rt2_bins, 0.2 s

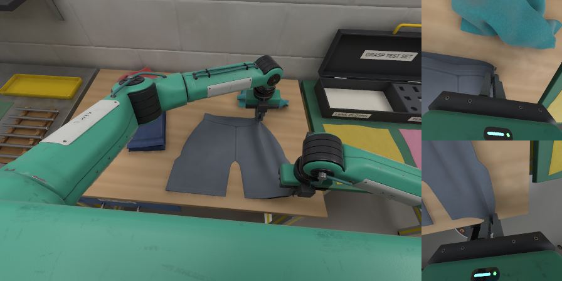R 333 -214 875, 1 -7 -100, -1 -100 7, 7. L 623 -137 845, 1 -9 -100, 0 -100 9, 7. Base. Head 5 57. Camera 125 4 1433, 54 5 -84, 9 -100 0

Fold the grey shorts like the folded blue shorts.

0 128 137 144 122 128 128 238 128 133 136 120 128 128 240 128 128 128 128 128
